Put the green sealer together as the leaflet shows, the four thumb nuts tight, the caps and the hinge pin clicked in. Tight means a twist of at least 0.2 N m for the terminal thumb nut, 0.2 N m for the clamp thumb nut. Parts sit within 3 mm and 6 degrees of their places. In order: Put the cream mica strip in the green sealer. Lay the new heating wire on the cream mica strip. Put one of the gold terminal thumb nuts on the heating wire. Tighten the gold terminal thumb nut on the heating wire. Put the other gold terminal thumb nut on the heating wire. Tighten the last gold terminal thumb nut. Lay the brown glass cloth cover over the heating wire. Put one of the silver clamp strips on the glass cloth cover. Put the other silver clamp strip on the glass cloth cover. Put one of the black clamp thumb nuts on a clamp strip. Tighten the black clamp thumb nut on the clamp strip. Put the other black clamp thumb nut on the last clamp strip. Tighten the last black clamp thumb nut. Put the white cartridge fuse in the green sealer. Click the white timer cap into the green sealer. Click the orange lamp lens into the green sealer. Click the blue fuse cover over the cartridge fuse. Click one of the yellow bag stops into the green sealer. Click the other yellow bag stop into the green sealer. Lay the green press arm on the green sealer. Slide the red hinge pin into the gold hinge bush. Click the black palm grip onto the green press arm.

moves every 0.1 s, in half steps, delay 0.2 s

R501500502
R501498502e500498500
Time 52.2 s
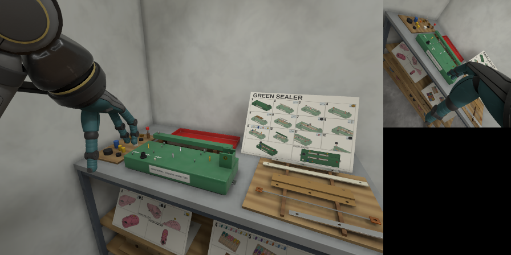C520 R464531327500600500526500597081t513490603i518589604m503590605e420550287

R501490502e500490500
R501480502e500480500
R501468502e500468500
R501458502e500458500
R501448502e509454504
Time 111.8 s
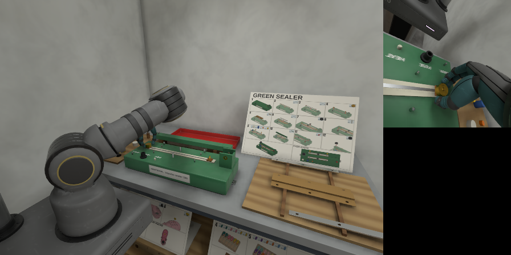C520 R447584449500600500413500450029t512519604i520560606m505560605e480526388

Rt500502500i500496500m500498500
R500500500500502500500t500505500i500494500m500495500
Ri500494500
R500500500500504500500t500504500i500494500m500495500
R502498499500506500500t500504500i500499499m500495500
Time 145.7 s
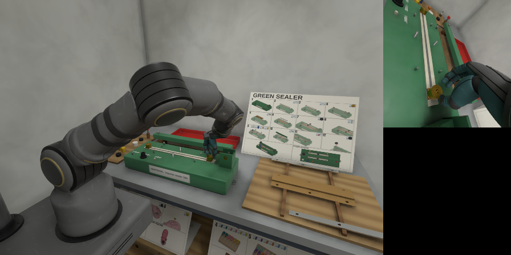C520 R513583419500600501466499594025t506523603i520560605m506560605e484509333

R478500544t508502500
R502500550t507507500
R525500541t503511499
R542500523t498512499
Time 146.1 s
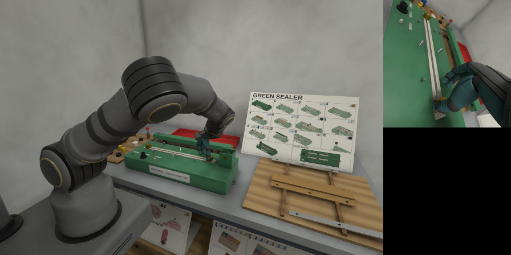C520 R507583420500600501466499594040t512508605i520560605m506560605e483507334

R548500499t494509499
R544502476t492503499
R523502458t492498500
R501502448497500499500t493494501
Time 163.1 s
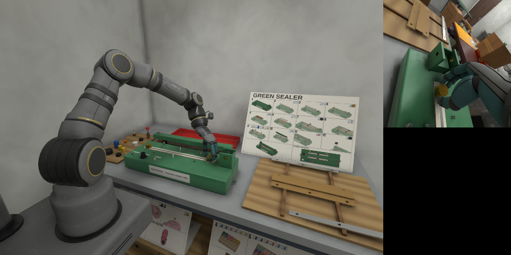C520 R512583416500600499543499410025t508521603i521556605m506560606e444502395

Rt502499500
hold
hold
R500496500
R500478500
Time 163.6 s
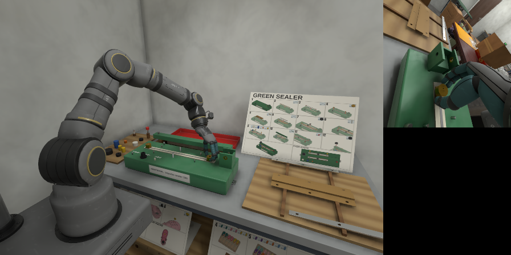C520 R512583416500600499543499410030t512518604i520560605m506560605e444502395

R500448500
R502424499
R502414499
R502428499
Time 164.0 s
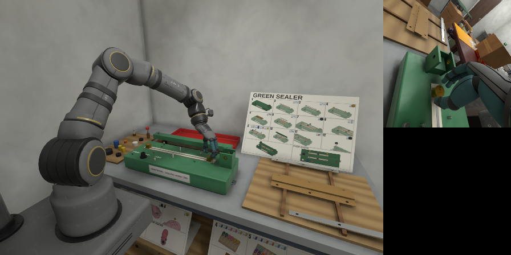C520 R512579416500600500543500410030t512518604i520560605m506560605e443500394

R500456500
hold
hold
hold
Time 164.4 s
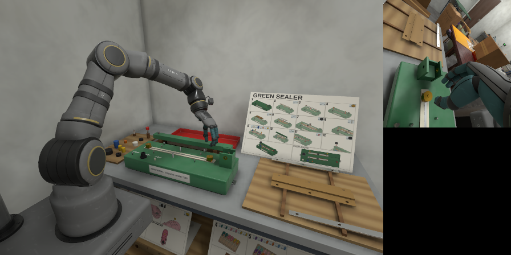C520 R512568416500600500543500410030t512518604i520560605m506560605e442497390

hold
Ri500501500m500499500
Rt500494502i499508502m499492495
Rt500483501i496519501m499480480
Rt500476500i496525499m499479468
Rt501477498i495520497m500486468
Ri496511497m501495479
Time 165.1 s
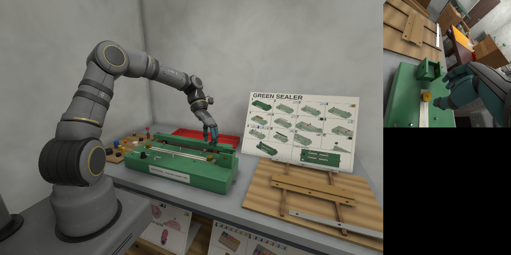C520 R512568416500600499543499410035t512512606i519569607m505551599e442497390

Rm501499488
Rt500497499m501499493
hold
hold
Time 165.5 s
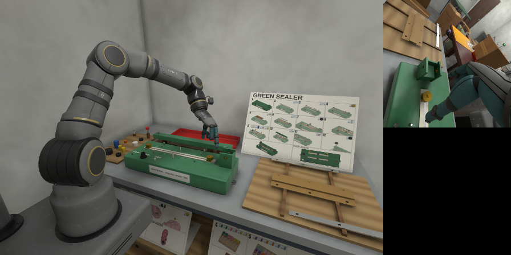C520 R512568416500600499543499410059t513491603i513588604m505537566e442497390

B499495500
B497482500
B494465500
B491452500
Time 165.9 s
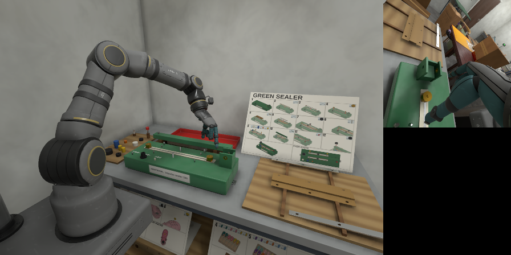C520 R512568416500600499543499410060t513489603i513587604m506536562e443497389

B490445500
R500498500 B490444500
B491449500
B493460500
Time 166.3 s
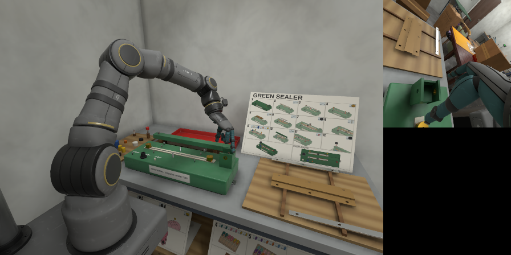C520 R527568405500600499543499410060t513489603i513587604m506536562e457497379

B496476500
hold
hold
hold
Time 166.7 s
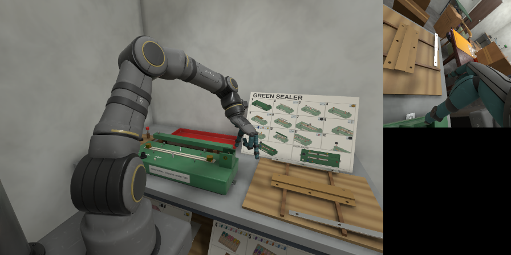C520 R541568395500600500543500410060t513489603i513587604m506536562e470497369

hold
hold
hold
hold
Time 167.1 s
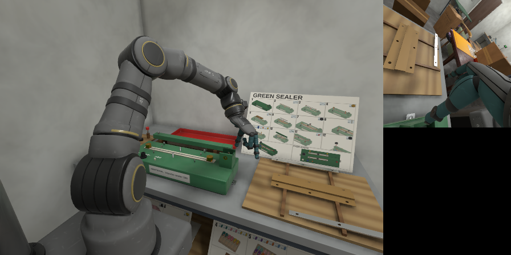C520 R540568395500600499543499410060t513489603i513587604m506536562e471497369

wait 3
R504500500500496500500t500502501i500499500
R515506498500480500500t500509500i500494501
R530512496500462500500t500513496i500489494
R547518492500440500500t500515490i500490491
R558520491500428500500t500512487i500493488
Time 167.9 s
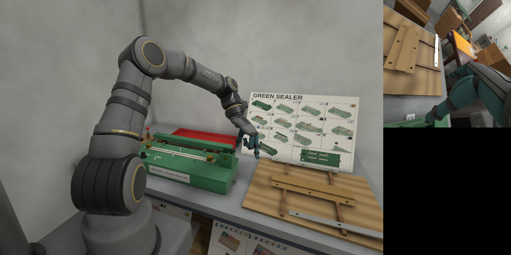C520 R541568395500600499546499411056t513492604i513584606m506536562e470496369

R562524490500420500500t500510490i500493489
R564524489500416500500t500501499i500499500
R565524491502414499500t500505499i500495499m500500499
R565524488502414499500t500502499i500498498m500501500
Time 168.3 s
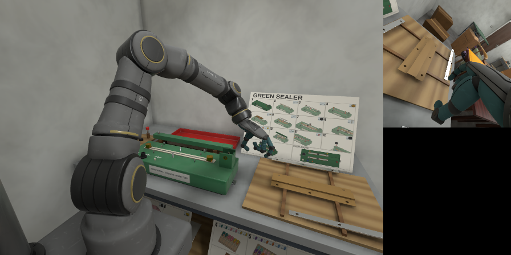C520 R549571394500600499574500433032t513509593i513571595m506536562e471494365

R566524490502416499500i500498496
R566524490502416499500t500501498i500499497
R565526491500416500500t500502499i500498499
R565526488500416500500t500504499i501494499m500500499
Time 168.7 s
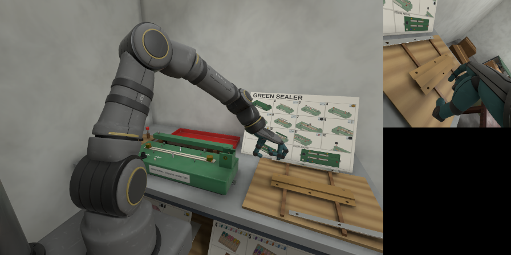C520 R560575392500600499597500476027t513512591i513567592m506537562e475491360

R564524489502416499500t500501500i500498500m500499500
R565522488502418499500t500503499i500496499
R566522490502418499500t500499500i500501500m500500501
R566520490503416501500
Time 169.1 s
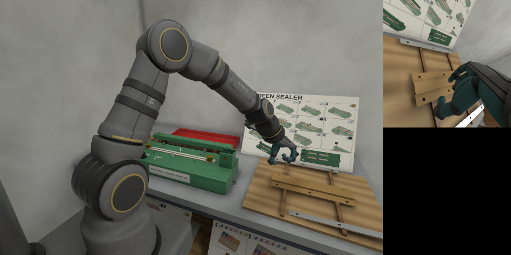C520 R570580391499600498597501523023t513515590i514563591m506537562e486491352

R568520492504416500500
R568516492507418500500
R559518490506428499500
R548520490504444500500
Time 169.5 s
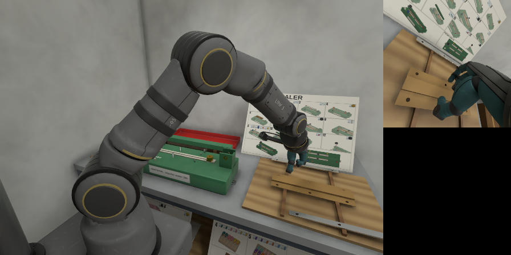C520 R580585389499600497576502565023t513514590i514564591m506537563e504499335

R531518493503464501500
hold
hold
hold
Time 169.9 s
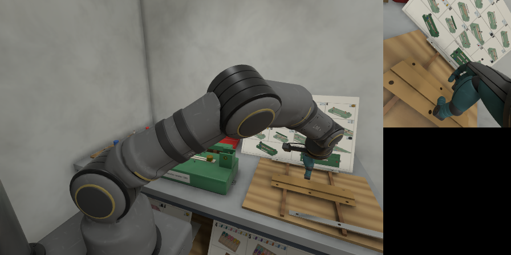C520 R589588388500600499549501587024t513514590i514564591m506537563e516513325

hold
R500516500502500499500
R500534500
R500548500
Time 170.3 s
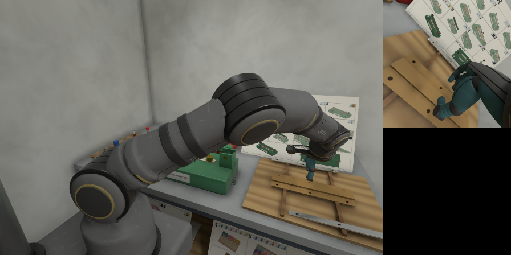C520 R589588388500600500547500588024t513514590i514564591m506537563e517514324

R500548500
R498544501
R498538501
R498526501
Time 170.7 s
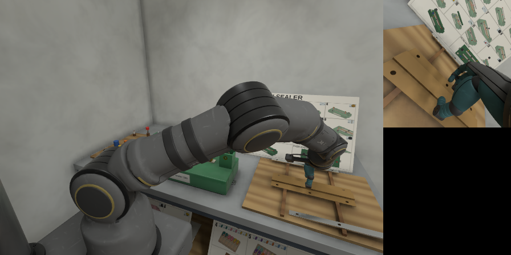C520 R589596387500600500547500588024t513514590i514564591m506537563e519517324

hold
hold
hold
Rt500504500i500496500
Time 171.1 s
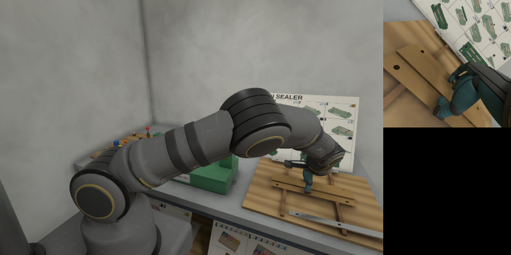C520 R589600387500600500547500588024t513514590i514564591m506537563e520520324

hold
Rt501504500i501496500
Ri501496501
Rt500502500i500496501
Rt500502500i500496500
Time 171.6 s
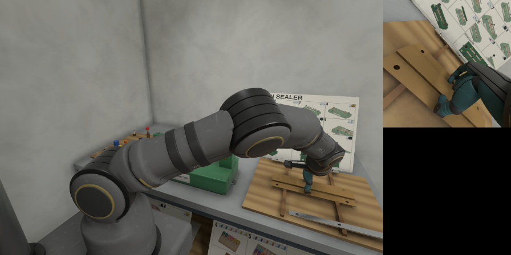C520 R589600387500600500547500588018t514518590i514560591m506537563e520520324

Rt500503500i499500500
Rt500501500i500499500m500500499
Rt500502499i500497499m500500497
hold
R501496502t501503499i501495499m500500497
R501490502m500500497
R501482502t500503499
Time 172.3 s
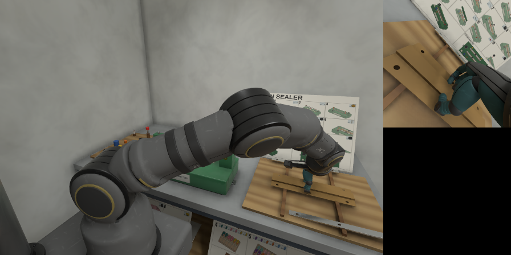C520 R589600387500600500547500588015t514520590i514558591m506537560e520520324

R500476500m500500497
R500478500
hold
Rm500500498
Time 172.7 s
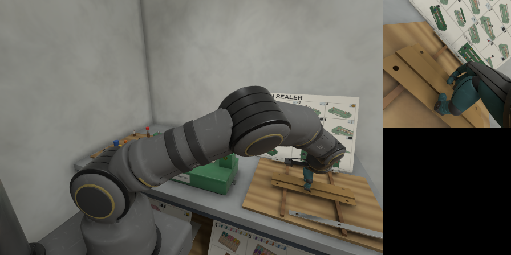C520 R589597387500600500547500588014t514520591i515557592m506537557e519519324

hold
hold
R498466501
R498434501
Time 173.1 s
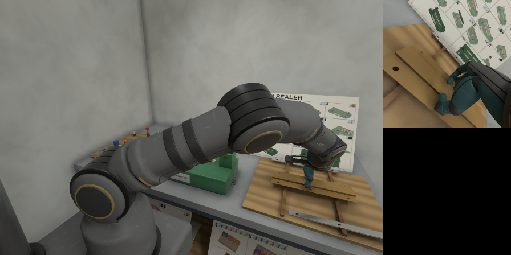C520 R589596387500600500547500588014t514520591i515557592m506537555e519518324

R498402501
R497392502
R479392508e466450495
R455400518
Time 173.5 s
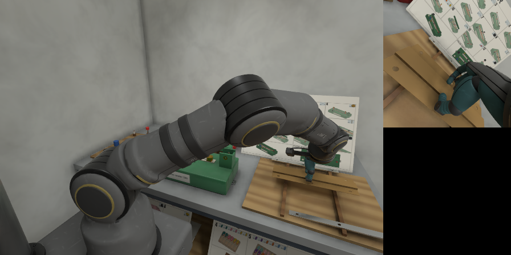C520 R589588388500600500547499588014t514520591i515557592m506537554e517514324

R419428533
R393458544
R374484551
R368496552
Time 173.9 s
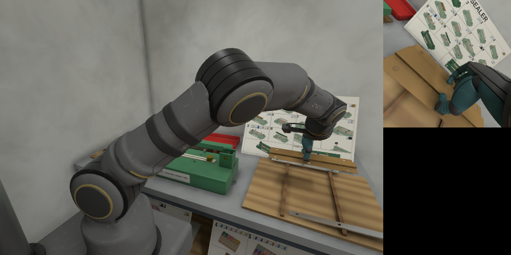C520 R583571390501600501547499588014t514520591i515557592m506537554e510504323

R366500553
R368502552498498501500
R368500552
R368500552
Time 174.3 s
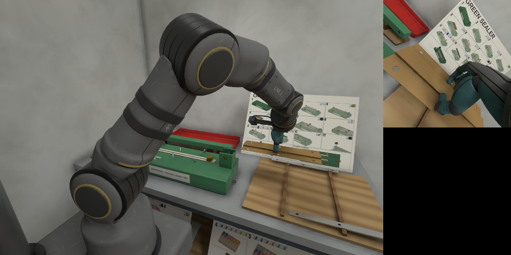C520 R562569399501600500547499588014t514520591i515557592m506537554e498493325

R366500553
R368500552
R368500552
R368500552
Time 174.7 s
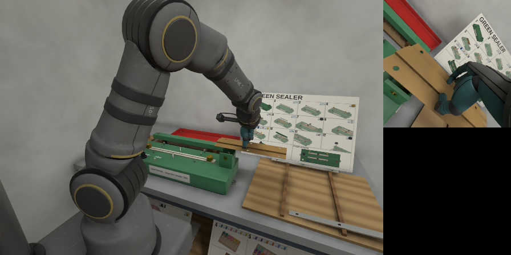C520 R541569407501600500546500589014t514520591i515557592m506537554e486486330

R369500554500498500500
R367500555
R369498554
R369498554
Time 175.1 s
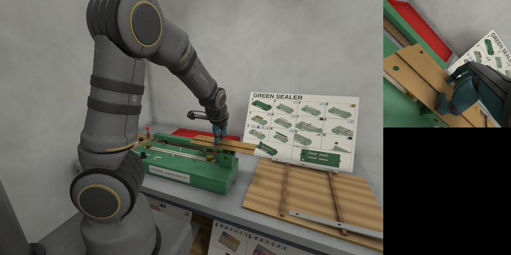C520 R519569416501600500546500589014t514520591i515557592m506537554e473483335

R368498552
R371502553
R380518549501500502500
R398538544
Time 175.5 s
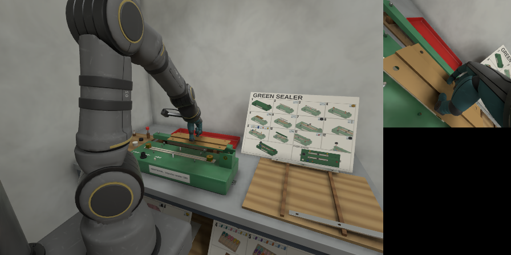C520 R497569425501600499545500589014t514520591i515557592m506537554e466482337

R430558531
R461566517
R484552508
hold
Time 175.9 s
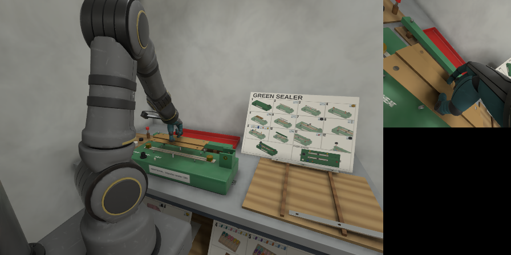C520 R479574432501600499545500589014t514520591i515557592m506537554e469483343

hold
hold
hold
hold
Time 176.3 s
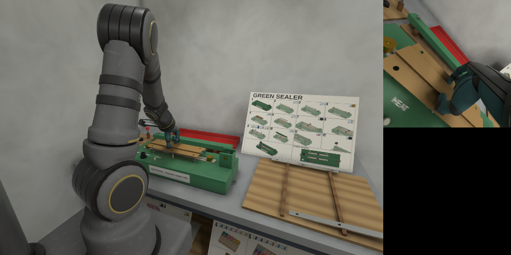C520 R477581433500600500545500589014t514520591i515557592m506537554e471485348

hold
hold
R504498500
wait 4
R503504501499500498500
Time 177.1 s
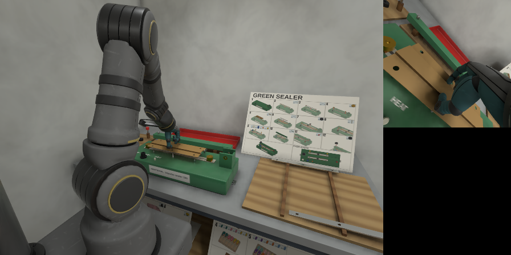C520 R477581433500600500545500589014t514520591i515557592m506537554e471485347

R504510500
R504512500
R502512499499500498500
R502510499
R502510499
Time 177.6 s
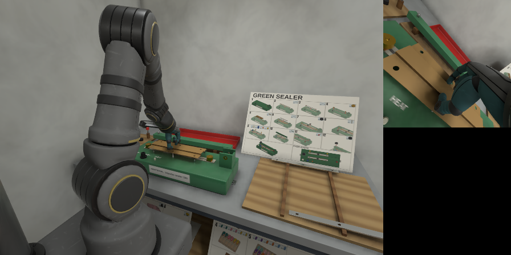C520 R477582433501600499545500589014t514520591i515557592m506537554e471485348

R503510501e511504507
R500510500
R500508500
hold
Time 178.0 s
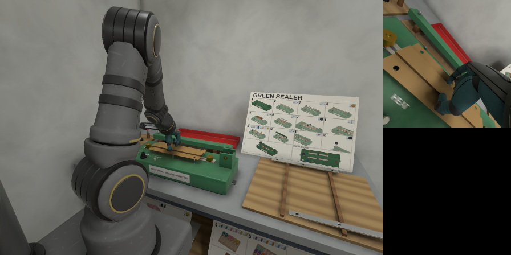C520 R477584433502600499545500589014t514520591i515557592m506537554e472486349

hold
hold
R503504501
R503508501
R503510501
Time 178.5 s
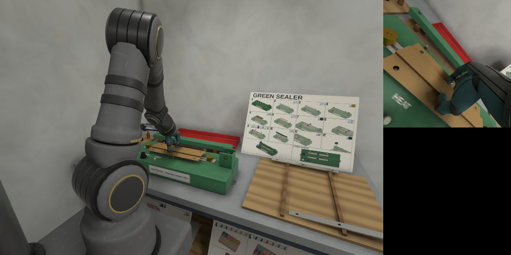C520 R477585433502600499545500589014t514520591i515557592m506537554e473486350

R500512500
R502512499
R502514499
hold
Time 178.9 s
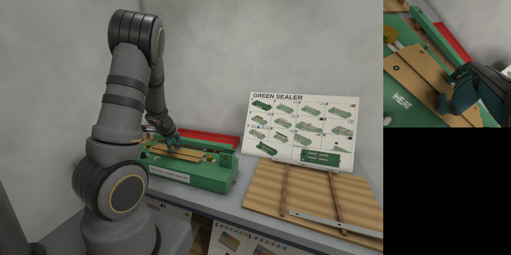C520 R477586433502600499545500589014t514520591i515557592m506537554e473487351

hold
hold
hold
Rt500501500i500497499
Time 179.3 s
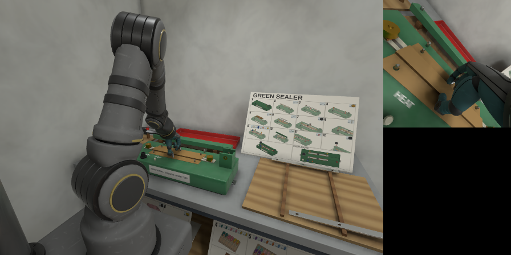C520 R477588433502600499545500589014t514520591i515557592m506537554e474487352

Rt500500499i500499500
Rt500499500i500501500
Rt500498500i500502500
Rt500497500i500503500
Rt500496500i500505500m500500501
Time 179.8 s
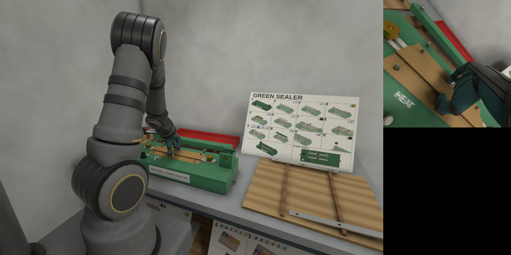C520 R477588433502600499545500589015t514520590i514558592m506537554e474487352

Rt499498500i499503500m500500504
Rm500500505
Rm500500505
Rm500500504
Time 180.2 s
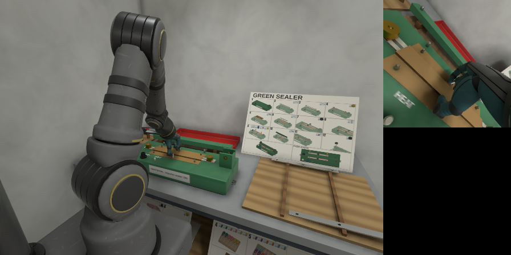C520 R477588433502600499545500589021t514516591i514562592m506537557e474487352

hold
Rm500500502
R501498502
R501496502
R500482500
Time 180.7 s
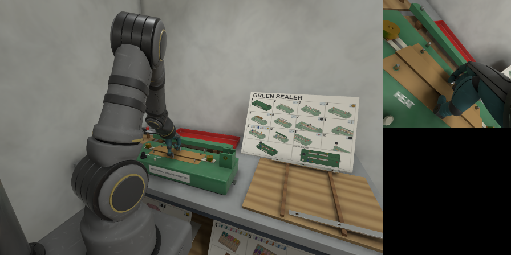C520 R477588433502600499545500589020t513516591i514562592m506537562e474487352

R502462499
R502446499
R502440499
R500450500
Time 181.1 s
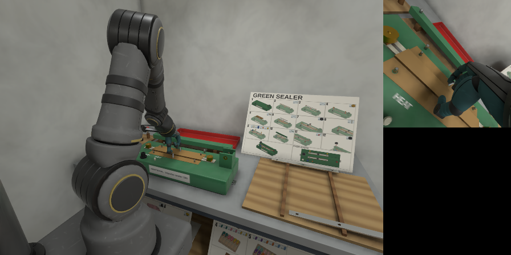C520 R477585433502600499545500589020t513516591i514562592m506537562e473487351

hold
hold
R501496502
hold
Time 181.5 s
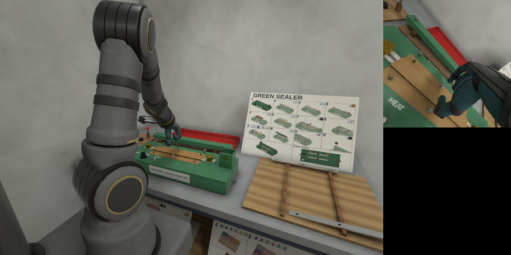C520 R477577433502600499545500589020t513516591i514562592m506537562e470484346

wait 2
Rt501498503i500503504m499500504
Rt501492510i501512511m499503519
Rt501482513i503521512m499522536
Rt501476510i504521508m500544538
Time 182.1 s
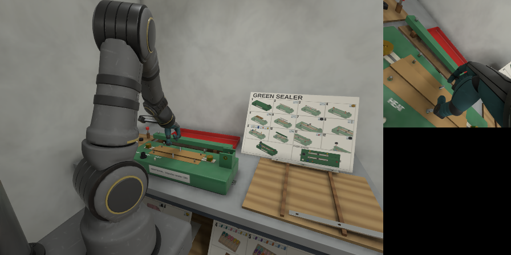C520 R477577433502600499545500589022t514515592i513564594m505536564e470484346

Rt500481503i505515502m500548524
Rt498489500i504506500m502535508
Rt498496499m501517500
hold
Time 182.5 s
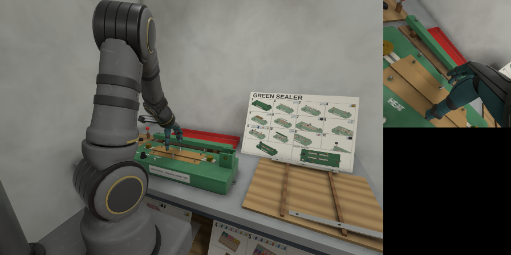C520 R477577433502600499545500589079t514492604i518588605m504579606e470484346

Ri501501500
B502499500
B512497500
B527494500
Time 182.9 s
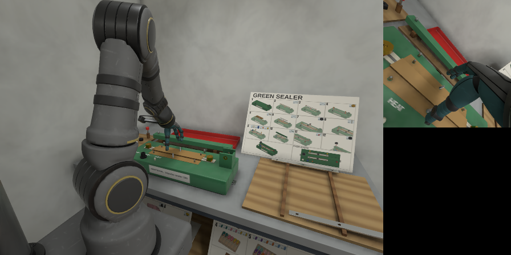C520 R477577433502600499545500589081t512489603i520589604m505589605e470484346

B540492500
B542491500
B533492501
B517496501
